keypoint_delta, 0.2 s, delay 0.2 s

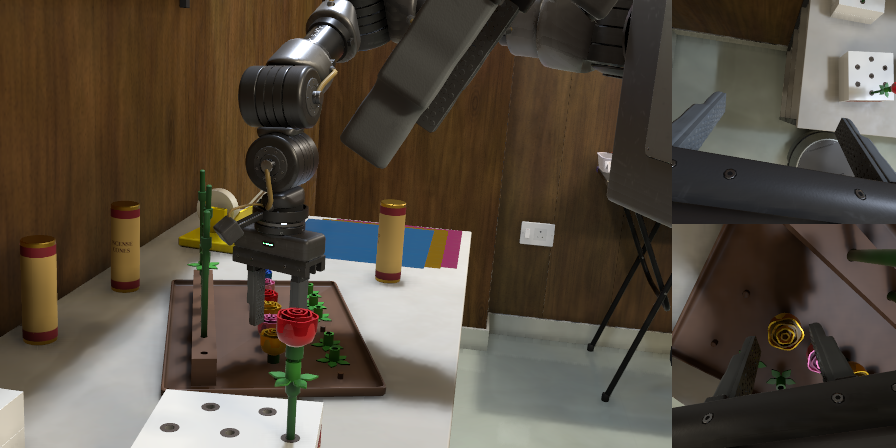R -55 389 1046, 0 100 0, -86 0 51, 50. L 35 42 385, -48 87 13, 27 0 96, 110. Base. Camera 451, 1 24 97, 100 -6 0

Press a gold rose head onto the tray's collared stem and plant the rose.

R500525501500499502498499498 L500500500 B500500500
